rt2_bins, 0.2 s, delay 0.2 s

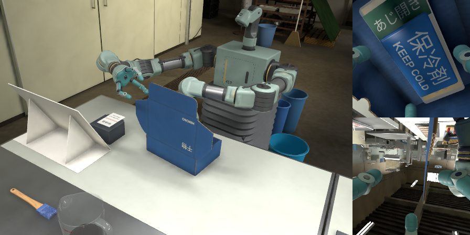R 639 -170 299, 17 96 -21, -86 24 44, 80, tips 0 -50 147, 41 23 147, -40 23 146. L 516 -10 76, 0 0 -100, 100 -3 0, 114, tips 0 67 147, 56 -32 147, -55 -32 147. Base. Camera 1439 616 803, -70 -52 -49, -61 79 4

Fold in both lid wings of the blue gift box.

0 128 127 129 128 128 128 119 128 126 128 127 127 128 129 128 128 124 148 142 128 128 128 50 128 128 128 128 128 128 128 128 128 128 128 128
